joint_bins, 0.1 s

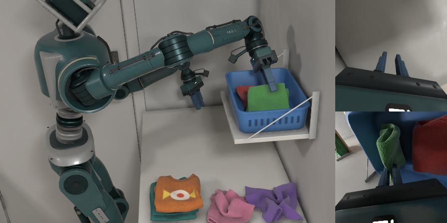R joints 118 29 -123 62 82 -99 -148, 598 -386 1192, 7 -64 -76, 18 76 -62, 10. L joints 27 11 -11 85 29 -93 -36, 542 179 868, 24 -28 -93, -75 -66 1, 24. Torso joints 466. Base. Camera -25 -1564 1845, 20 85 -48, 96 -27 -8

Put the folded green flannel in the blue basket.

127 127 129 127 128 128 129 13 128 128 128 128 128 128 128 56 128 128 128 128
